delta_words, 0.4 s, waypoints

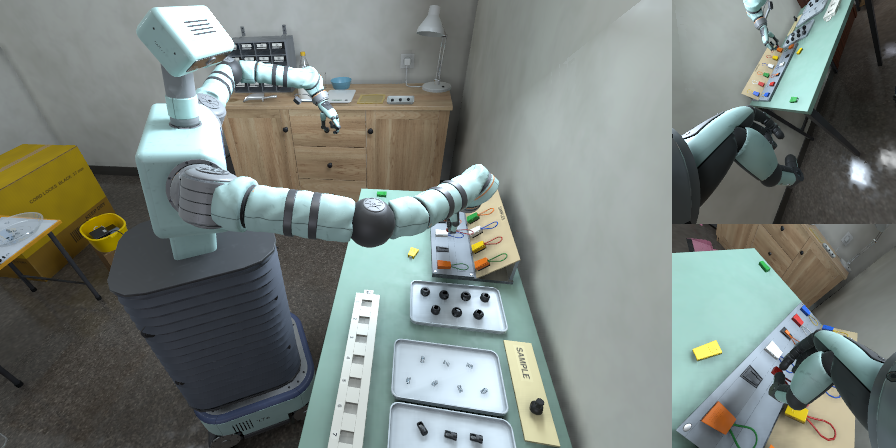R 272 602 716, -8 99 -14, 15 15 98, 0, tips 14 28 90, 16 46 92, 5 36 59. L -53 526 1231, 0 100 0, -75 0 66, 16, tips 14 -19 90, 14 -60 92, 5 -36 62. Base. Camera 688, -4 62 79, 100 6 0

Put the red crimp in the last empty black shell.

R down 36 tipnear 1 ccw 1 tipright 7 close 1t500502499i500499499m500500500 L right 0 tipaway 0 open 1t501500501i500500500m500499500 B500500500
